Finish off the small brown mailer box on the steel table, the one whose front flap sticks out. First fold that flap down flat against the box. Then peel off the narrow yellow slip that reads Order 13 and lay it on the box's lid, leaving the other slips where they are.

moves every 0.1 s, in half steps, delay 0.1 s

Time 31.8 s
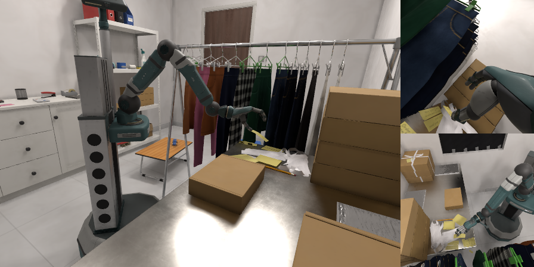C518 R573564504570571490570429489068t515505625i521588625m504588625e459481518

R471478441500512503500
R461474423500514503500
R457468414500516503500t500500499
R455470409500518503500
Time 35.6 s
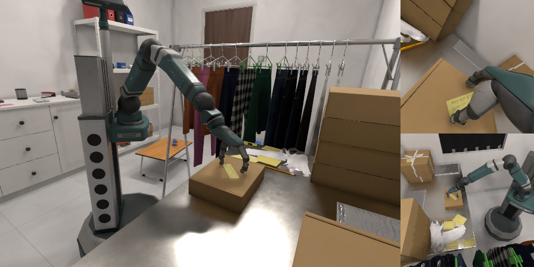C518 R531578416505600495573493432096t515491624i521604625m504604626e448484487

R480466520499500498500
R477448522497500497500
R475436521496500495500
R475428521496500495500
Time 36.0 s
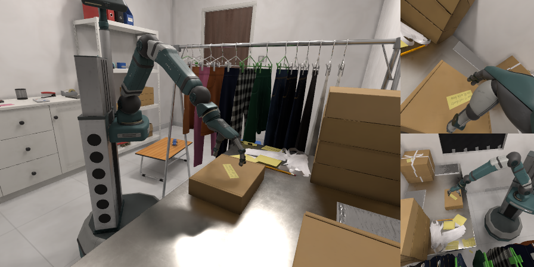C518 R527570419507600493573490432096t515488623i521605624m504606625e442477493

R475430521496500495500
R481444518497500497500
R488464510499500498500
R495482504
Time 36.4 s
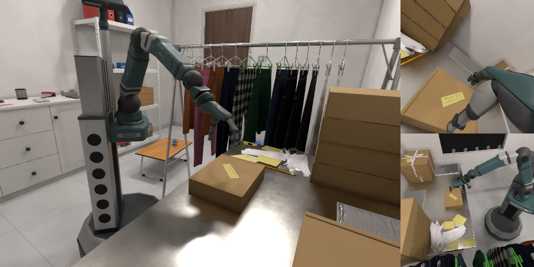C518 R523557423510599491572486432096t515488623i521605624m504606625e435471500

hold
hold
hold
hold
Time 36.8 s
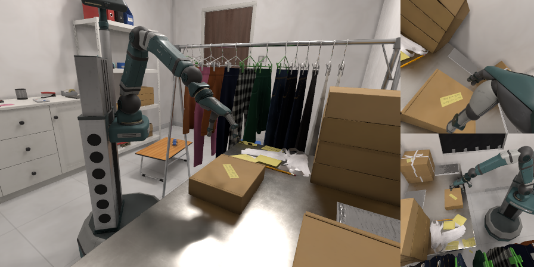C518 R522555423510599491572486432096t515488623i521605624m504606625e435471500

hold
hold
hold
hold
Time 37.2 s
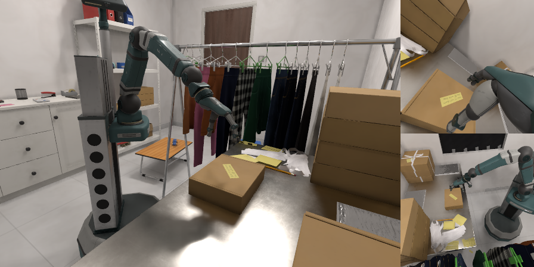C518 R522555423510599491572486432096t515488623i521605624m504606625e435471500

hold
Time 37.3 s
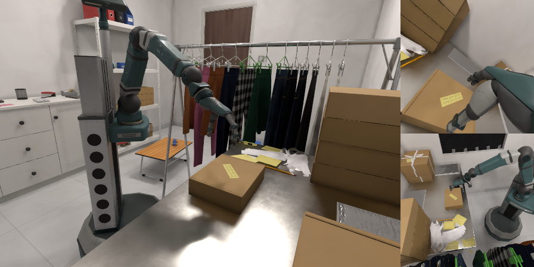C518 R522555423510599491572486432096t515488623i521605624m504606625e435471500

hold
hold
hold
hold
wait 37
done
